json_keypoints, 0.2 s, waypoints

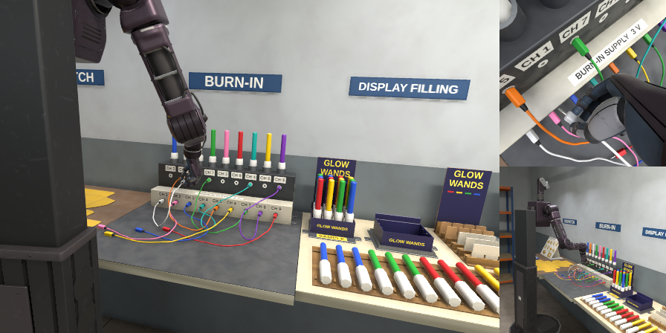R 446 -184 136, 16 66 -73, 11 -75 -65, 7, tips 12 28 104, 20 48 105, 5 47 105, -8 35 48, -18 34 44. Base. Camera -577 -445 421, 98 1 -20, 2 -100 5
{"arm": {"points": [426.2, -263.6, 224.2, 444.0, -174.0, 145.1, 447.1, -194.4, 127.4], "thumb": [11.9, 28.0, 104.2], "index": [19.5, 48.2, 105.1], "middle": [4.9, 47.2, 105.1], "ring": [-8.3, 34.7, 47.5], "little": [-18.0, 34.1, 43.6]}, "base": [0.0, 0.0, 0.000]}

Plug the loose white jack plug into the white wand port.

{"arm": {"points": [439.6, -277.0, 222.7, 469.8, -193.1, 141.7, 470.0, -208.3, 128.6], "thumb": [13.6, 44.6, 98.3], "index": [17.9, 39.8, 102.0], "middle": [4.4, 38.3, 100.9], "ring": [-8.6, 34.4, 48.0], "little": [-17.6, 34.2, 43.6]}}
